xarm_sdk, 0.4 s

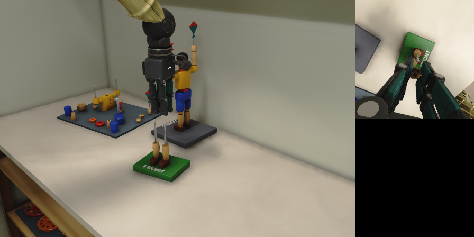R 659 -528 204, -1 1 -100, -100 -9 0, 17. Base. Camera -173 -1106 598, 78 49 -39, 52 -85 -3
arm.set_servo_cartesian([659.2, -528.4, 204.3, 179.8, 0.7, -84.6])
arm.set_gripper_position(127)
base.move(0.0, 0.0, 0.0)

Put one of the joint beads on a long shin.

arm.set_servo_cartesian([655.7, -537.8, 191.8, 179.5, 0.3, -84.7])
arm.set_gripper_position(77)
base.move(-0.1, 0.0, 0.0)
